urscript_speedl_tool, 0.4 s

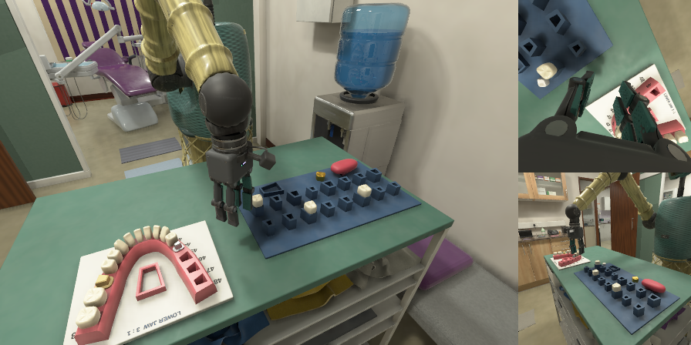R -58 354 417, -1 100 0, -48 -1 -87, 44. Base. Camera 478, -1 54 84, 100 2 0

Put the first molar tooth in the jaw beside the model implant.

speedl(in_tool([0.142, -0.181, -0.001, 0.00, 0.00, -0.51]), a=5)
rq_move(154)
set_base([0.000, 0.000, 0.000])
